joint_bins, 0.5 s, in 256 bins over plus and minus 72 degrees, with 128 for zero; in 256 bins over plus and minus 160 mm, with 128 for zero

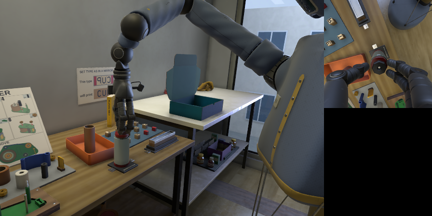R joints 126 17 -120 109 -62 27 54, 702 -3 162, 0 0 -100, -56 83 0, 45, tips 0 -35 177, 15 33 178, -15 33 178. Torso joints 477. Camera 460 765 438, 12 -96 -25, -99 -14 5

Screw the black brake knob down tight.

135 123 117 128 141 132 36 75 128 128 128 128 128 128 128 128 128 129
